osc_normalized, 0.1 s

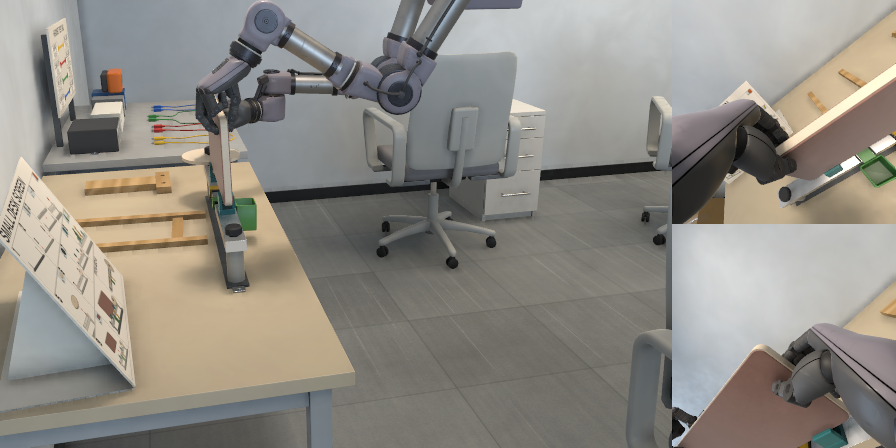R 603 -58 1000, 24 97 -1, 97 -24 3, 13, tips 15 35 124, 22 62 125, 5 62 125, -12 43 56, -28 40 51. L 577 256 1037, -6 -1 -100, -99 -10 6, 12, tips 15 -32 124, 21 -59 125, 5 -59 125, -12 -43 55, -28 -40 51. Base. Camera 543 1683 1336, -13 -93 -34, -99 14 -1

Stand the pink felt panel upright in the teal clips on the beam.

[0.002, -0.007, -0.014, 0.000, 0.000, 0.000, 1.00, 0.000, 0.000, 0.000, 0.000, 0.000, 0.000, 0.000, 0.000, 0.000, 0.000, 0.000, 0.000, 0.000, 0.000, 0.000, 0.005, -0.004, -0.016, 0.000, 0.000, 0.000, 1.00, 0.000, 0.000, 0.000, 0.000, 0.000, 0.000, 0.000, 0.000, 0.000, 0.000, 0.000, 0.000, 0.000, 0.000, 0.000, 0.000, 0.000, 0.000]
